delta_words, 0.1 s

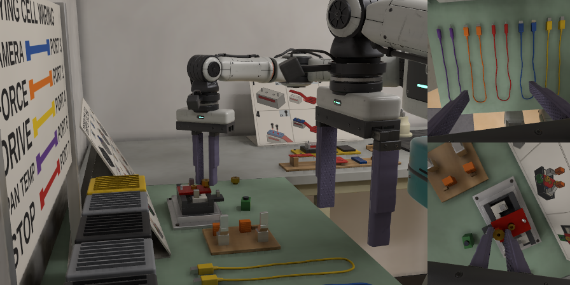R -23 337 1136, 0 100 0, -91 0 42, 24. L 176 239 627, 0 100 0, -24 0 97, 128. Base. Camera 420, 0 21 98, 100 2 0

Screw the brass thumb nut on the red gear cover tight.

R cw 29 close 11 L right 0 B500500500
